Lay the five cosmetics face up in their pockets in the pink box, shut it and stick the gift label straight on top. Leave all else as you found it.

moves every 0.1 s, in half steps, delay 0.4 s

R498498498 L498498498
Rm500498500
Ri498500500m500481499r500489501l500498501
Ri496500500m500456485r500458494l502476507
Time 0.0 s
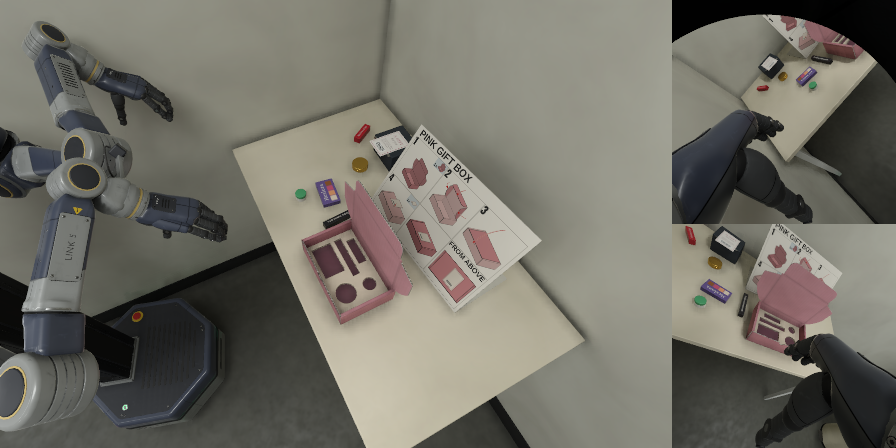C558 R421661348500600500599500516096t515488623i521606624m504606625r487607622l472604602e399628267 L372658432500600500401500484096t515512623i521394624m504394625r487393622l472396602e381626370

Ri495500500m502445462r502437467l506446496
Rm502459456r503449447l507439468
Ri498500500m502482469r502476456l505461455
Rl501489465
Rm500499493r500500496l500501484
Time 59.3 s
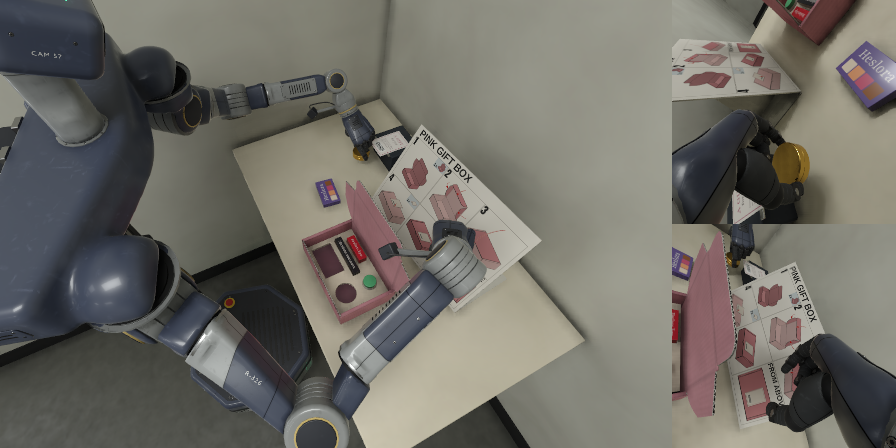C558 R554670332514599504524493597027t515518624i515576625m506544574r490540566l479539560e488651258 L517713454523597511457500590032t515487624i515422625m506456566r491460558l479461553e423665457

R517584441502500510500
R514572449502500508500 Lm500499499r500499499l500499499
R507538472
hold
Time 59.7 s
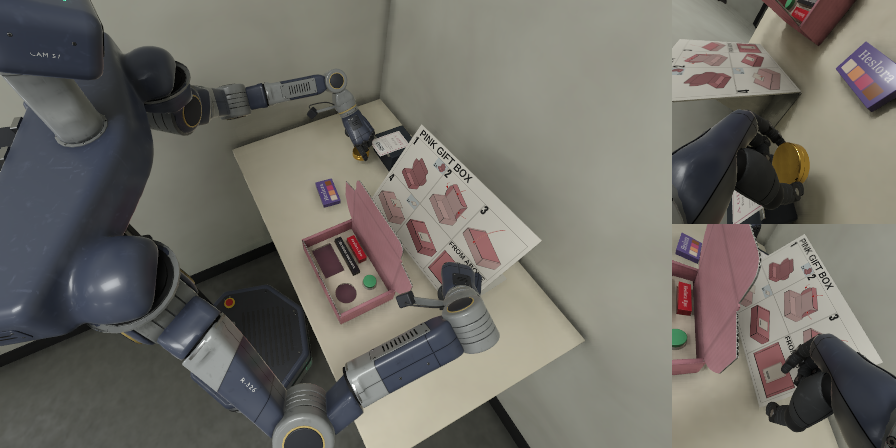C558 R558689318506600507525491597027t515518624i515576625m506544574r490540566l479539560e484657257 L517713454523597511457500590032t515487624i515422625m506456563r490459557l479459552e423665457

R498498500500500500500 Lr500498499
hold
hold
hold
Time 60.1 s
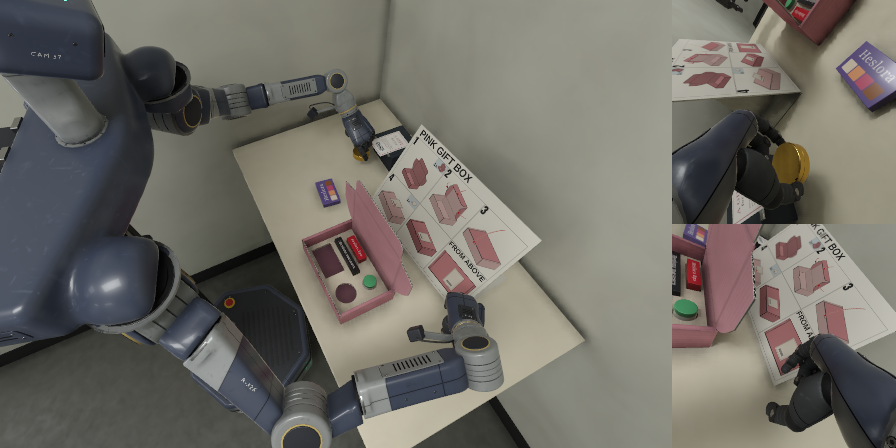C558 R560699312503600509525491596027t515518624i515576625m506544574r490540566l479539560e483660258 L517713454523597511457500590033t515487624i515422625m506455562r490458556l478458551e423665457

L476488459500502500500
L454480418498504500500
L446478404498506498500
L444476406500506500500e457524482
L444476408500506500500e461518484
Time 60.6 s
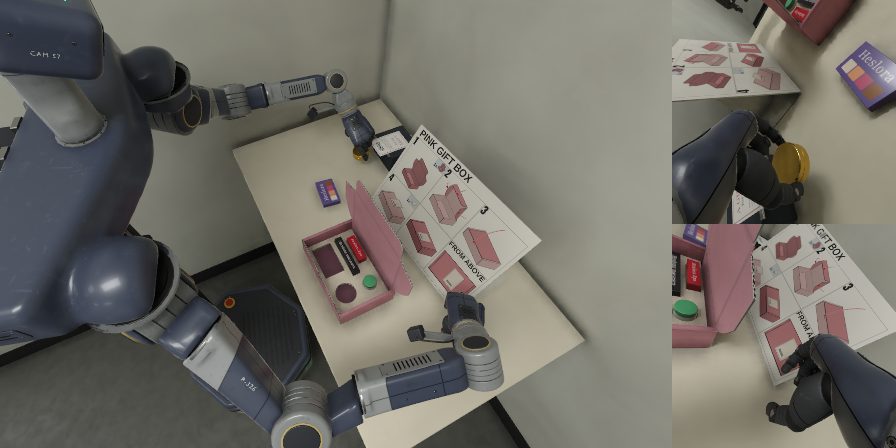C558 R560699312502600509525491596027t515518624i515576625m506544574r490540566l479539560e483659259 L517713453523597511457500590033t515487624i515422625m506455562r490457556l478458551e420666457

L442474412498506500500e463518482
R498498500 L434468421498506500500e461518480
L429464429498506502500e461514482
L435462429498506502500e471510485
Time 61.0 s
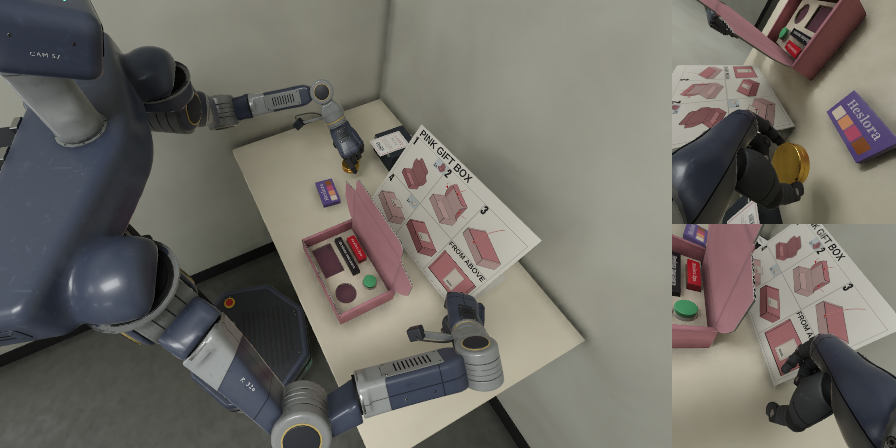C558 R560699312502600509525491596027t515518624i515576625m506544574r490540566l479539560e483659258 L505708432524597510461500592033t515487624i515422625m506455562r490457556l478458551e409673452

L447466422498508500500e485508489
L474480411498508500500
L500494400498508500500
L515502395498506502500
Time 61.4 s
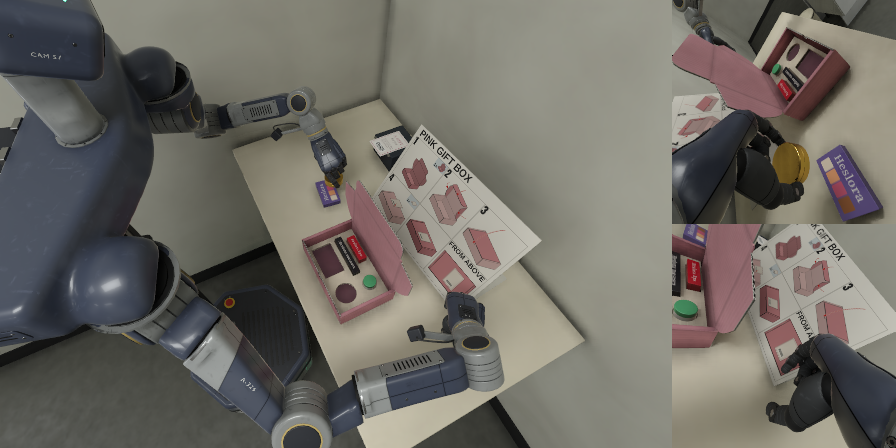C558 R560699312502600509525491596027t515518624i515576625m506544574r490540566l479539560e483660258 L491701415525597508465501594033t515487624i515422625m506455562r490457556l478458551e401676448

L521506395498506500500
L523508395500506498500
L526508397500506500500
L528508397498506500500
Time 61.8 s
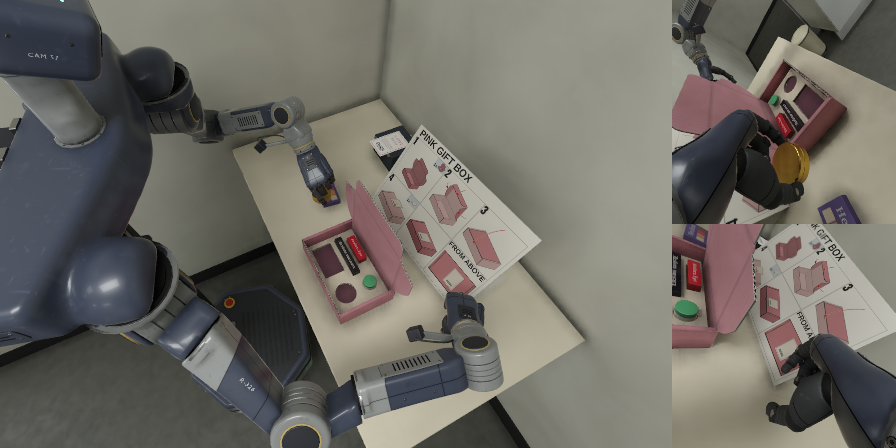C558 R560699312502600509525491596027t515518624i515576625m506544574r490540566l479539560e483660259 L487697394525597506470502596033t515487624i515422625m506455562r490457556l478458551e409679445

L528510397498506498500
L528510399498504498500
L528510401498504498500
L528514403498506498500
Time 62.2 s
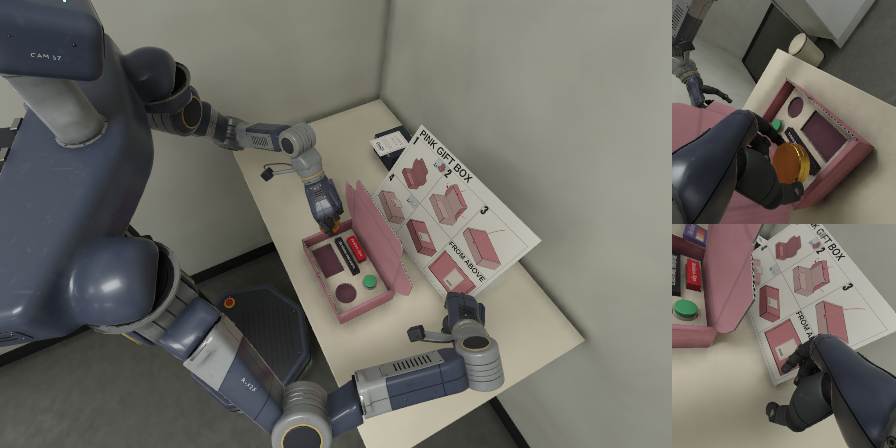C558 R560699312502600509525491596027t515518624i515576625m506544574r490540566l479539560e483660258 L493699370524597504475502597033t515487624i515422625m506455562r490457556l478458551e428681440

L524520411e564486457
L517534439498502496500
L509548470498502496500
L504554492t500482497
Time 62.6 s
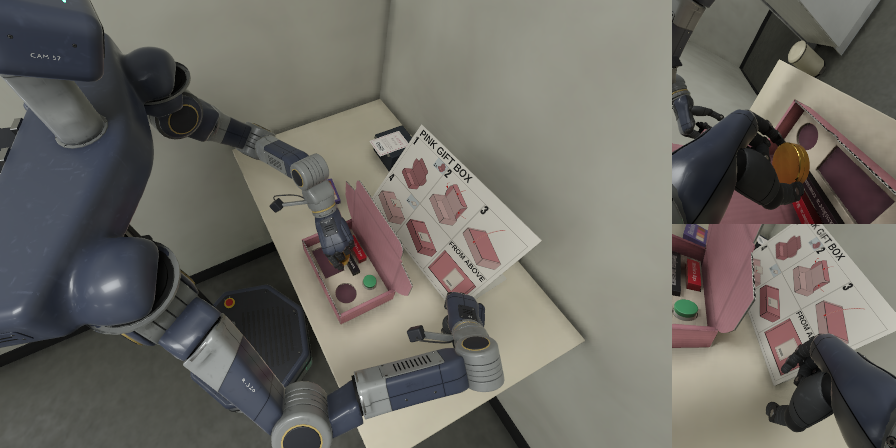C558 R560699311502600509525491596027t515518624i515576625m506544574r490540566l479539560e483660258 L500702347524597503479503598033t515487624i515422625m506455562r490457556l478458551e445679430

L500552502
L500532504
L498510502500500500500
hold
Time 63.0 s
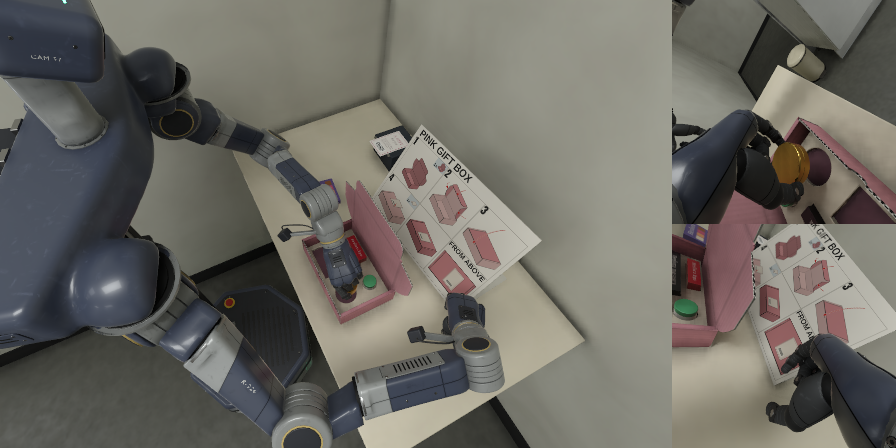C558 R560699311502600509525491596027t515518624i515576625m506544574r490540566l479539560e483660258 L503711335525597502481503598033t515487624i515422625m506455562r490457556l478458551e448680425

hold
hold
hold
L498498504
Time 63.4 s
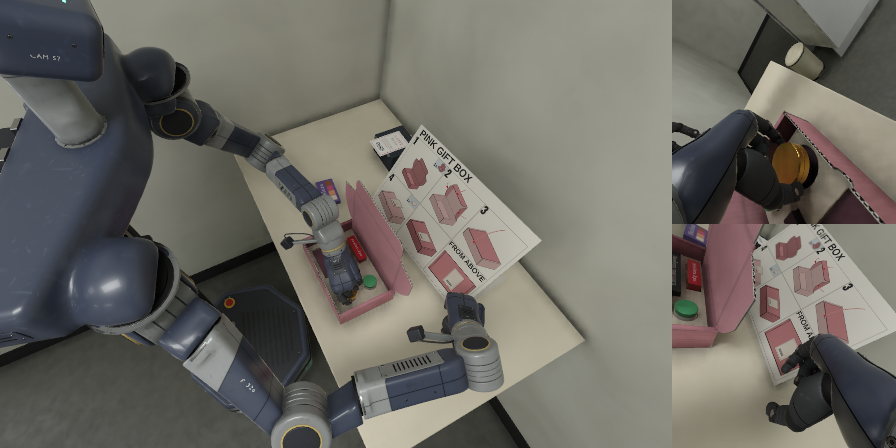C558 R560699311502600509525491596027t515518624i515576625m506544574r490540566l479539560e483660258 L503717335525597502481503598033t515486624i515422625m506455562r490457556l478458551e446682424

L498498506
hold
hold
hold
L494506498506500500500
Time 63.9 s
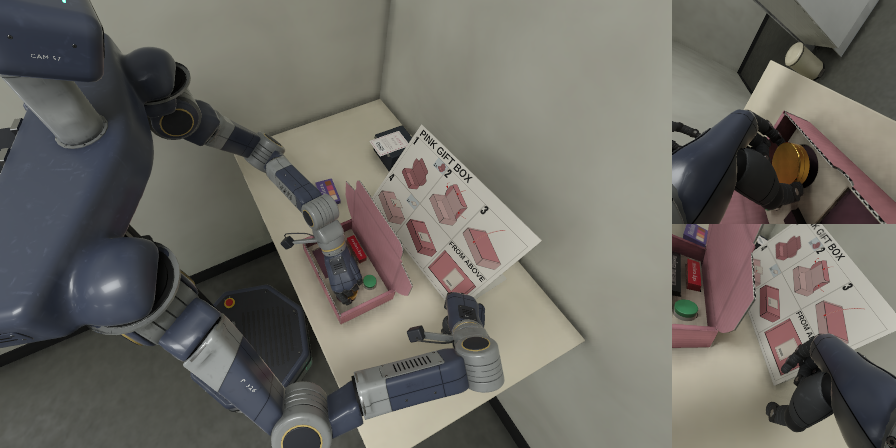C558 R560699311502600509525491596027t515518624i515576625m506544574r490540566l479539560e483660258 L503717336526597502481503598033t515486624i515422625m506455562r490457556l478458551e446682425

L492512496510500498500
L494514498508500498500
L496512500
L498510502
L498508502
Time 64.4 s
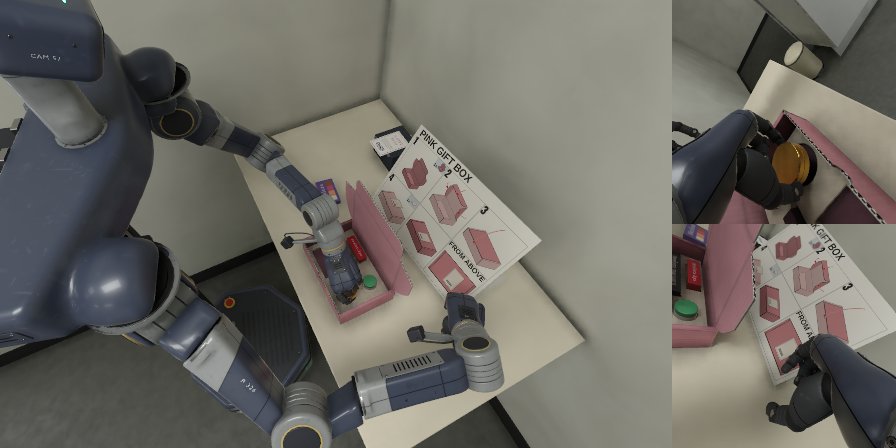C558 R560699311502600509525491596027t515518624i515576625m506544574r490540566l479539560e483660258 L503718336526597504481500598033t515486624i515422625m506455562r490457556l478458551e447682424

L498506502
hold
hold
L498502502
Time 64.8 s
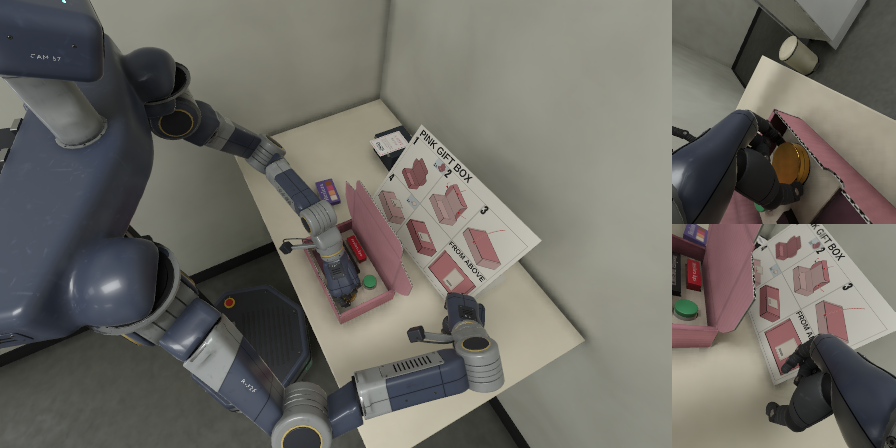C558 R560699311502600509525491596027t515518624i515576625m506544574r490540566l479539560e483660258 L503720336526596507481498598033t515486624i515422625m506455562r490457556l478458551e446682423

L498498502t501486498i502514498
Lt500495500i501505500
Lt500501500i500499500
Lt500502500i500498500
Lt500503500i500497500
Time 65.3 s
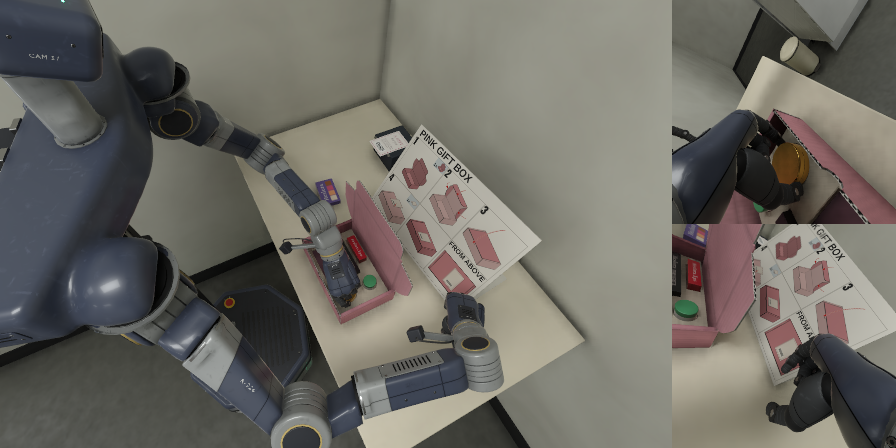C558 R560699311502600509525491596027t515518624i515576625m506544574r490540566l479539560e483660258 L503720336526596506481499598033t515486624i514422625m506455562r490457556l478458551e446682423

Lt500504500i500496500
Lt500504500i500493500m500501505r500502504l500502504
Lt500502500i500493500m500502507r500501503l500501503
Li501494500m500501508r500502507l501502506
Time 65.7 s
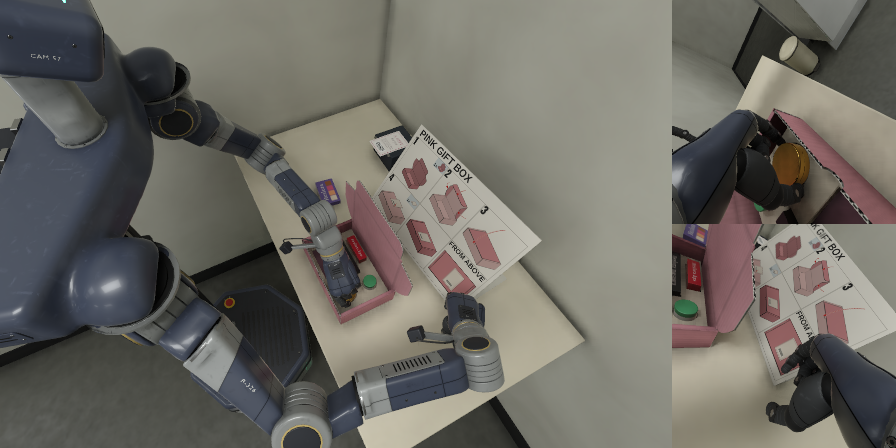C558 R560699311502600509525491596027t515518624i515576625m506544574r490540566l479539560e483660258 L503720336526596507481498598036t515489624i515420625m506455562r490457556l478458551e446682423

Lm500500506r500501504l500501503
Lm500500505r500500504l500500502
Lr500500502l500500502
Lr500500502
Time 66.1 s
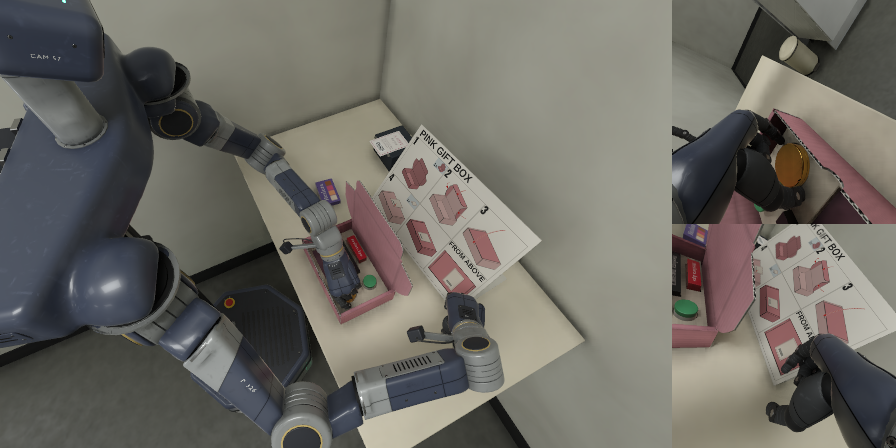C558 R560699311502600509525491596027t515518624i515576625m506544574r490540566l479539560e483660258 L503720336526596507481498598042t515493624i514414625m506456568r490458559l478460554e446682423

Li500501500
Lr500501502l500500502
L498494500i500502500
L498476502i500502500l501500501
